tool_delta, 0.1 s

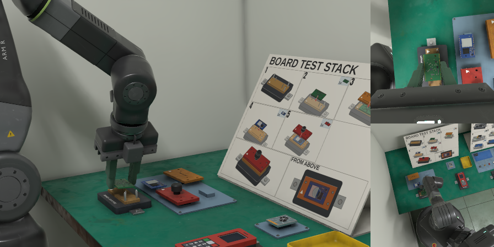R -140 342 1121, -19 91 37, 89 0 45, 35. Camera 392, -1 20 98, 100 4 0

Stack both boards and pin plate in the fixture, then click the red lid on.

R500501500500499499492
